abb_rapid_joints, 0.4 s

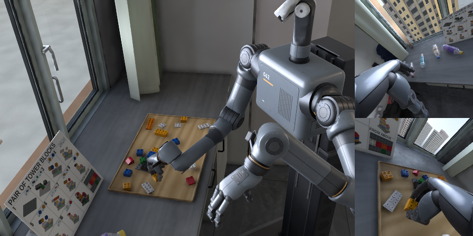R joints 12 8 -22 83 -24 -99 103, 528 -259 59, 1 1 -100, 15 -99 -1, 25, tips 16 24 123, 25 66 125, 6 66 124, -13 40 61. L joints 17 62 7 131 58 -97 36, 511 326 424, 0 0 -100, -100 0 0, 96, tips 17 13 122, 29 -106 123, 6 -107 125, -18 -107 121. Torso joints 735. Base. Camera 899 954 1240, -31 -76 -58, -91 42 -7
T_ROB_R: MoveAbsJ [12.1,8.0,-22.1,82.9,-23.7,-99.5,102.8], vmax, fine, tool0;
T_ROB_R: g_MoveTo 25.3;
T_ROB_R: Set_thumb [16.3,24.1,123.5];
T_ROB_R: Set_index [25.2,65.7,125.0];
T_ROB_R: Set_middle [5.6,66.1,124.5];
T_ROB_R: Set_ring [-13.2,40.2,60.7];
T_ROB_L: MoveAbsJ [16.7,61.6,7.3,130.9,57.9,-97.1,36.3], vmax, fine, tool0;
T_ROB_L: g_MoveTo 96.0;
T_ROB_L: Set_thumb [16.9,12.7,121.9];
T_ROB_L: Set_index [29.1,-106.0,123.5];
T_ROB_L: Set_middle [5.6,-106.9,124.6];
T_ROB_L: Set_ring [-18.0,-107.0,121.0];
Set_torso [735.4];
Set_base [0.0,0.0,0.0];

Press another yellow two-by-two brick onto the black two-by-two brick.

T_ROB_R: MoveAbsJ [7.2,19.4,-21.7,92.2,-16.3,-89.8,88.4], vmax, fine, tool0;
T_ROB_R: g_MoveTo 10.4;
T_ROB_R: Set_thumb [20.6,58.8,110.4];
T_ROB_R: Set_index [23.2,45.8,118.0];
T_ROB_R: Set_middle [5.6,49.0,117.4];
T_ROB_R: Set_ring [-13.2,41.2,57.3];
T_ROB_L: MoveAbsJ [16.7,61.6,7.3,130.9,57.9,-97.2,36.3], vmax, fine, tool0;
Set_base [0.1,0.0,0.0];
